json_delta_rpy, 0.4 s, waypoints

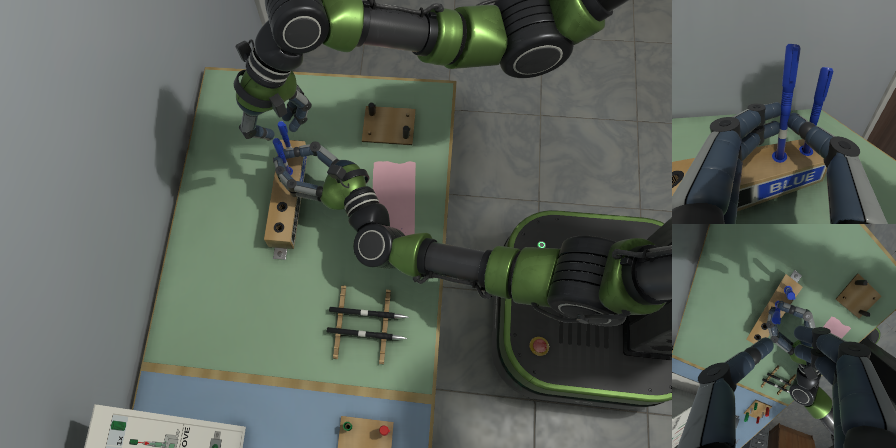R 712 -30 229, 0 0 -100, -77 -64 0, 22, tips 0 -20 146, 12 19 146, -12 19 146. L 723 -30 100, 94 -34 1, -34 -94 1, 4, tips 0 11 145, 12 -10 146, -12 -10 146. Base. Camera 481 443 1145, 12 -32 -94, -99 -12 -9

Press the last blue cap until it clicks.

{"right": {"position": {"x": 0.0, "y": 0.1, "z": -0.1}, "thumb": {"thumb_x": 0.0, "thumb_y": 0.1, "thumb_z": 0.0}, "index": {"index_x": 0.0, "index_y": 0.1, "index_z": -0.1}, "middle": {"middle_x": 0.0, "middle_y": 0.2, "middle_z": 0.0}}, "left": {"position": {"x": 0.7, "y": 0.7, "z": -14.3}, "rotation": {"roll": 0.0, "pitch": 0.1, "yaw": 0.0}, "grip": 0.00, "thumb": {"thumb_x": 0.0, "thumb_y": -14.4, "thumb_z": -6.2}, "index": {"index_x": 0.0, "index_y": 12.6, "index_z": -5.2}, "middle": {"middle_x": 0.0, "middle_y": 12.4, "middle_z": -5.5}}, "base": {"forward": 0.1, "left": -0.1, "turn_left": 0.0}}
